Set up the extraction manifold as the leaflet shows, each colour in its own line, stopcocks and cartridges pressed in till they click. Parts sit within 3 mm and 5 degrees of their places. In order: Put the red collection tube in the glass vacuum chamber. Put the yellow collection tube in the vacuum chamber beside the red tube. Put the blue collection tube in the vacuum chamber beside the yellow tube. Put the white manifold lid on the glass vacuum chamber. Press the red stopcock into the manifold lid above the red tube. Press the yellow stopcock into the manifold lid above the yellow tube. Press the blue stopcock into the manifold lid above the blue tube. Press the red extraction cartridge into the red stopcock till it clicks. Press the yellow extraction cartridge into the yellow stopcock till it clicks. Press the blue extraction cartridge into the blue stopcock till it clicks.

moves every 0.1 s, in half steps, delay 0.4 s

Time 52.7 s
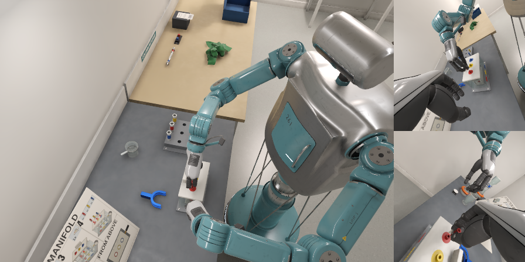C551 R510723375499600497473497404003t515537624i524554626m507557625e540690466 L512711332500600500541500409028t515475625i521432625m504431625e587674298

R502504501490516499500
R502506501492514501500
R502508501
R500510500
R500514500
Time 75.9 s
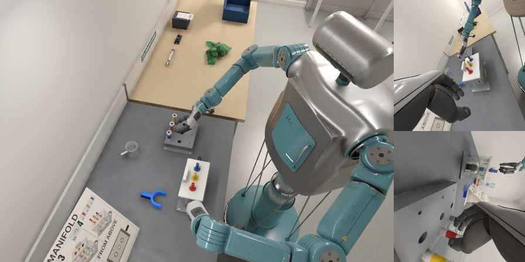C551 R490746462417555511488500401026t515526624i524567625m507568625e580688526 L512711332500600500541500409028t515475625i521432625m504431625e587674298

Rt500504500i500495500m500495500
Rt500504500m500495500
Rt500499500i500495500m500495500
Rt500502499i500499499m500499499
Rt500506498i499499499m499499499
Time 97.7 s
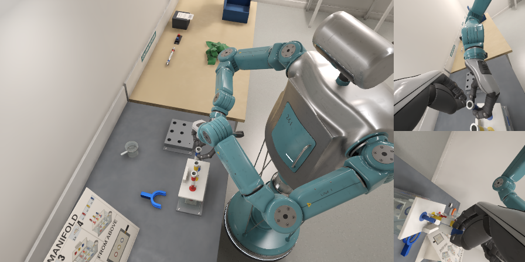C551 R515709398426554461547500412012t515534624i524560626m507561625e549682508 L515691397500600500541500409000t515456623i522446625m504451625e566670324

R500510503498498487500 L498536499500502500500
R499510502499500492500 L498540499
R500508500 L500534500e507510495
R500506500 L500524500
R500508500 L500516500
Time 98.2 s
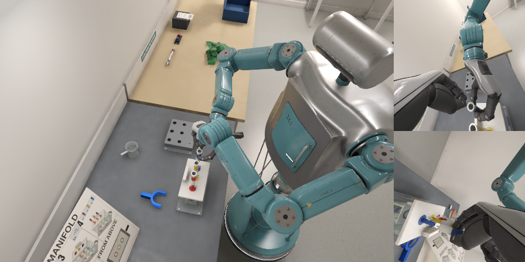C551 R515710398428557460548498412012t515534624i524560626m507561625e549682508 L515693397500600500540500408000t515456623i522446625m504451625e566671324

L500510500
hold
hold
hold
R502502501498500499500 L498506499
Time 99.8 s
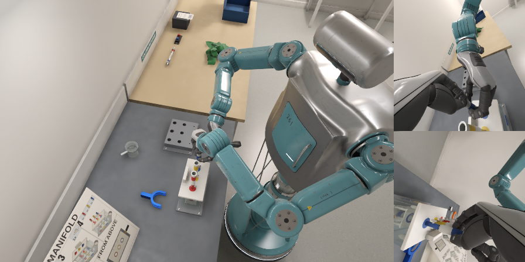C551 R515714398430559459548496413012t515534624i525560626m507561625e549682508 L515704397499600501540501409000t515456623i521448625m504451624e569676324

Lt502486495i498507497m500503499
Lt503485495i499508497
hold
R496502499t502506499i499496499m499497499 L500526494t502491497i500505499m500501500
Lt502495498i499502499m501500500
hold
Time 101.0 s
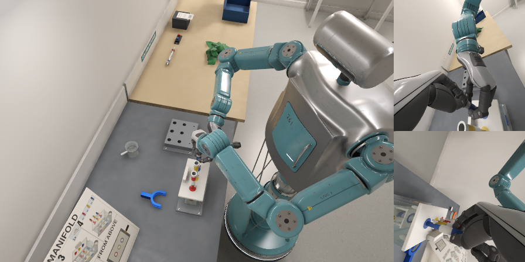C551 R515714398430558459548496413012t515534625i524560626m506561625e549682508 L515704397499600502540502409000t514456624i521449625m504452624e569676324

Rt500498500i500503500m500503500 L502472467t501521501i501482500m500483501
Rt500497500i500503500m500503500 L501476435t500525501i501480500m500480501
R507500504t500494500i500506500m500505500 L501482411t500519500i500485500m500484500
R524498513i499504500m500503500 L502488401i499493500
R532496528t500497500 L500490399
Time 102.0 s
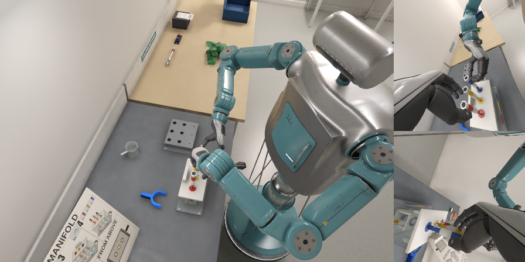C551 R520713402430558459548496413026t515526625i524567626m506567625e552681511 L515697370500600500541500409039t515480625i521426626m504426625e576673310

R493482584 L502498464
R496484563m500501500 L499498486
R497490537
R497498516 L499500502
hold
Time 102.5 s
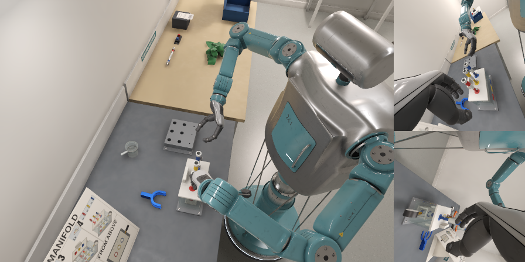C551 R518710426430558459548496413049t515515625i524578626m506579625e561663529 L515695349500600500541500409040t515481625i521426626m504426625e583671300

hold
R501500498
hold
hold
hold
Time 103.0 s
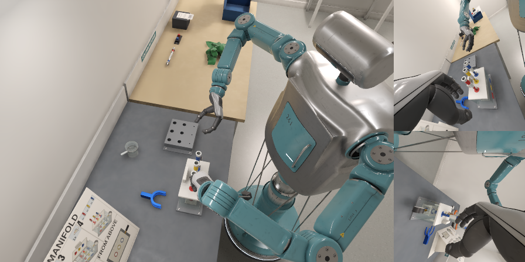C551 R518708432430558459548496413050t515514625i524579626m506579625e566654534 L515695348500600500541500409040t515481625i521426626m504426625e583670299

hold
hold
hold
hold
hold
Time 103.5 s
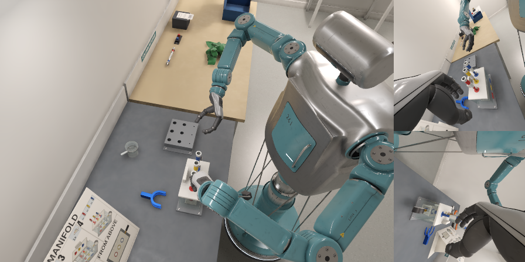C551 R518708432430558459548496413050t515514625i524579626m506579625e566654533 L515695348500600500541500409040t515481625i521426626m504426625e583670299

hold
hold
hold
hold
hold
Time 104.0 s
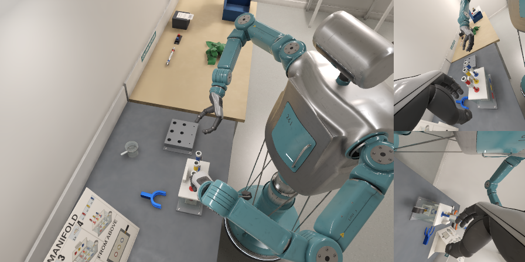C551 R518708432430559459548496413050t515514625i524579626m506579625e566654533 L515695348500600500541500409040t515481625i521426626m504426625e583670299

done
